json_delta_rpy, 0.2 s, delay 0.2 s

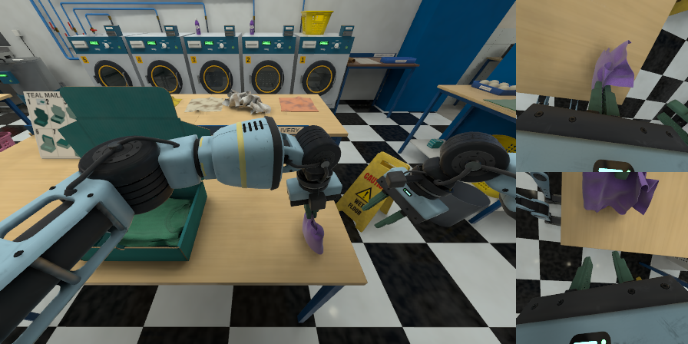R 441 -294 141, 9 29 -95, 93 33 19, 37. L 459 -142 123, 0 -17 -99, 6 -98 17, 3. Base. Head 0 42. Camera 191 0 513, 74 0 -67, 0 -100 0

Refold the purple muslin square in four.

{"right": {"position": {"x": 0.2, "y": -0.2, "z": -1.6}}, "left": {"position": {"x": 0.4, "y": 14.2, "z": -14.4}, "rotation": {"roll": -1.2, "pitch": 0.5, "yaw": 0.2}, "grip": 0.05}}
